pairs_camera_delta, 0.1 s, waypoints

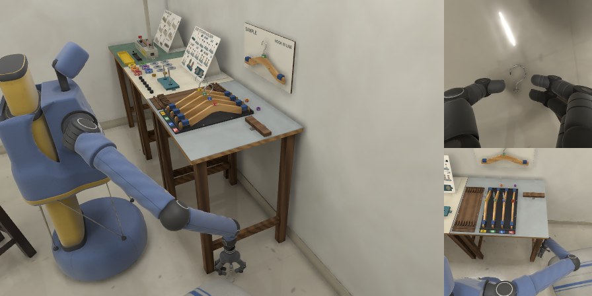R 47 687 1865, 3 84 54, -100 4 1, 44, tips 0 -34 159, 15 32 160, -15 32 160. Base. Camera 1651, -4 -84 -54

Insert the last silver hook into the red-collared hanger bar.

position x=+1 y=+34 z=+22 rotation rx=+0.1 ry=-0.8 rz=-0.3 grip=-1 thumb thumb_x=+0 thumb_y=+0 thumb_z=+0 index index_x=+0 index_y=+0 index_z=+0 middle middle_x=+0 middle_y=+0 middle_z=+0 | base forward=+0 left=+0 turn_left=+0.0
